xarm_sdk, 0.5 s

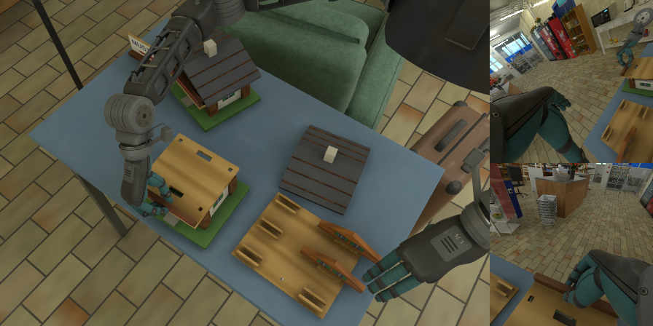R 670 -345 122, -22 39 -89, 98 8 -20, 7, tips 15 34 124, 21 56 125, 4 56 126, -12 57 121. L 577 103 307, 3 -8 -100, -90 44 -6, 96, tips 15 12 123, 21 -106 124, 4 -106 125, -13 -107 122. Base. Camera 878 12 960, -41 -28 -87, -58 82 1
right.set_servo_cartesian([669.7, -345.5, 121.7, -167.1, -23.5, 89.4])
right.set_gripper_position(59)
right.move_thumb(15.2, 34.4, 124.5)
right.move_index(21.4, 55.6, 125.3)
right.move_middle(3.6, 56.4, 125.7)
right.move_ring(-11.9, 56.9, 120.8)
left.set_servo_cartesian([577.2, 103.1, 307.4, -176.6, -3.5, -116.3])
left.set_gripper_position(850)
left.move_thumb(15.0, 12.0, 123.1)
left.move_index(21.1, -105.6, 124.2)
left.move_middle(4.0, -106.2, 125.3)
left.move_ring(-12.6, -106.9, 121.5)
base.move(0.0, 0.0, 0.0)

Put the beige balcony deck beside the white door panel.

right.set_servo_cartesian([670.2, -345.8, 115.3, -166.4, -22.9, 89.2])
right.set_gripper_position(0)
right.move_thumb(18.1, 63.1, 112.2)
right.move_index(19.9, 41.1, 118.2)
right.move_middle(4.3, 47.3, 121.6)
right.move_ring(-11.7, 55.3, 120.2)
left.set_servo_cartesian([577.3, 103.1, 307.4, -176.6, -3.5, -116.3])
base.move(-0.2, 0.0, 0.0)
